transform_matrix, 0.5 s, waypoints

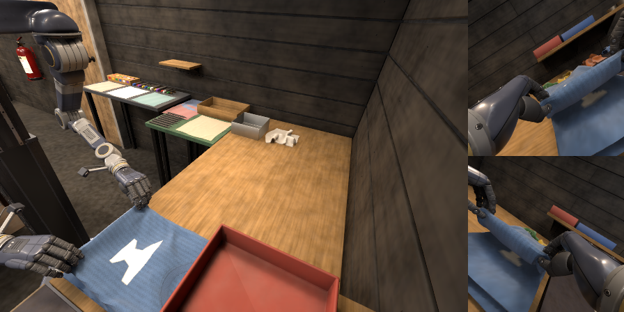R 430 -127 918, 51 34 -79, 75 27 60, 0, tips 23 45 122, 21 62 127, 4 56 125, -13 51 122, -27 53 109. L 429 87 918, 57 -22 -79, -79 12 -60, 2, tips 15 -42 122, 21 -59 126, 4 -59 126, -13 -52 121, -27 -53 109. Base. Camera 918 -227 1469, -35 75 -55, 89 45 5
right matrix: -0.417 0.751 0.512 0.430 0.902 0.271 0.337 -0.127 0.114 0.602 -0.790 0.918; gripper: 0.000; thumb: 0.023 0.045 0.122; index: 0.021 0.062 0.127; middle: 0.004 0.056 0.125; ring: -0.013 0.051 0.122; little: -0.027 0.053 0.109
left matrix: -0.224 -0.793 0.567 0.429 -0.968 0.116 -0.221 0.087 0.110 -0.599 -0.793 0.918; gripper: 0.002; thumb: 0.015 -0.042 0.122; index: 0.021 -0.059 0.126; middle: 0.004 -0.059 0.126; ring: -0.013 -0.052 0.121; little: -0.027 -0.053 0.109
base: 0.000 0.000 0.000

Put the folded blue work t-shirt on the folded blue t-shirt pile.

right matrix: -0.418 0.744 0.522 0.405 0.902 0.270 0.338 -0.126 0.111 0.611 -0.784 0.889; thumb: 0.019 0.065 0.112; index: 0.020 0.042 0.119; middle: 0.005 0.049 0.122; ring: -0.013 0.052 0.122
left matrix: -0.225 -0.780 0.583 0.404 -0.968 0.113 -0.223 0.088 0.108 -0.615 -0.781 0.890; gripper: 0.000; thumb: 0.019 -0.064 0.112; index: 0.020 -0.042 0.119; middle: 0.005 -0.049 0.122; ring: -0.013 -0.052 0.122
